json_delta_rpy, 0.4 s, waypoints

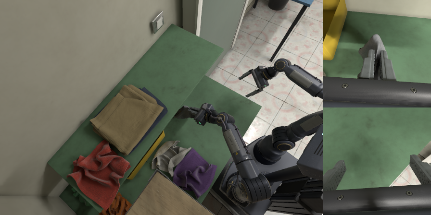R 403 -268 943, 41 58 -71, 82 -57 0, 110. L 525 65 988, 82 11 -56, 13 -99 0, 9. Base. Camera 256 427 2070, 34 -22 -91, -71 -69 -10

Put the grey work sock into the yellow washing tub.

{"right": {"position": {"x": 0.3, "y": -0.1, "z": -0.3}}, "left": {"position": {"x": 156.2, "y": 26.4, "z": -18.7}, "rotation": {"roll": 1.6, "pitch": -12.3, "yaw": 5.2}, "grip": 0.07}}
